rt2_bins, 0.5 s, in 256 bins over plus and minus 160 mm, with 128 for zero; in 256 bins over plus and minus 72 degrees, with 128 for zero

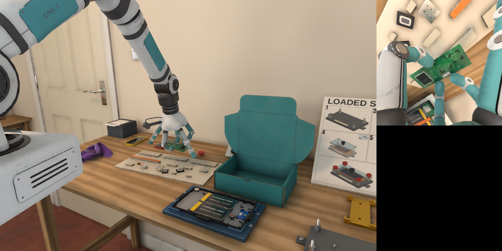R 702 -80 83, 22 -2 -97, 92 -33 22, 38, tips 0 -27 133, 108 -35 134, 15 22 133, -15 22 133, -107 -34 135. Base. Camera -210 -449 442, 91 32 -27, 32 -95 -4

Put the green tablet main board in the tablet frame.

0 45 84 145 145 119 62 198 128 128 128 128 128 128 128 128 128 128 128 128 128 128 128 128 128 128
